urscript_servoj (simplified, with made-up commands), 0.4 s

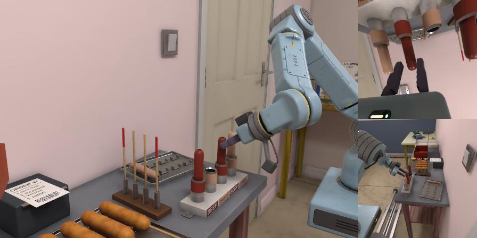R joints -25 40 65 118 119 -105 -9, 357 403 134, 82 -1 -58, 5 100 5, 31. Torso joints 430. Base. Camera 36 1100 386, 54 -81 -24, -83 -56 1
servoj([-0.4311, 0.7033, 1.1300, 2.0637, 2.0784, -1.8336, -0.1589])
rq_move(147)
set_torso([0.430])
set_base([0.000, 0.000, 0.0000])

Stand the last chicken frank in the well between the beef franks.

servoj([-0.4136, 0.6022, 1.0990, 1.9128, 2.2009, -1.7387, 0.1893])
